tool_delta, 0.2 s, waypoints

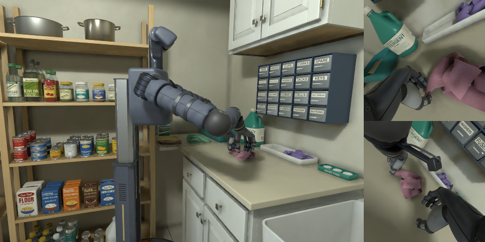R 323 294 1067, 0 100 0, 81 0 59, 39, tips 15 20 124, 21 74 125, 4 74 125, -13 75 122, -28 77 109. L 320 356 1265, 0 100 0, -69 0 -72, 24, tips 15 -26 124, 21 -63 125, 4 -67 125, -12 -64 122, -28 -65 109. Base. Camera 1286, 0 13 99, 100 -1 0

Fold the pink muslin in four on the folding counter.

R500500500500500500501t500500500i500499500m500500500r500500500l500500500 L500500500500500500492t500495500i500505500m500504500r500505500l500505500 B500500500
